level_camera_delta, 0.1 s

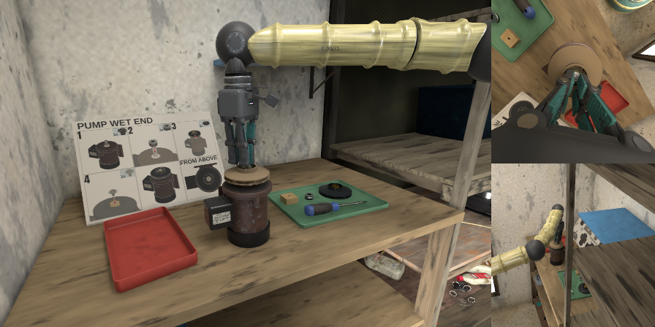R -14 163 577, 0 100 0, -54 0 -84, 9. Camera 365, -1 30 95, 100 3 0

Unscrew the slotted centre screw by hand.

R500499500500500500510
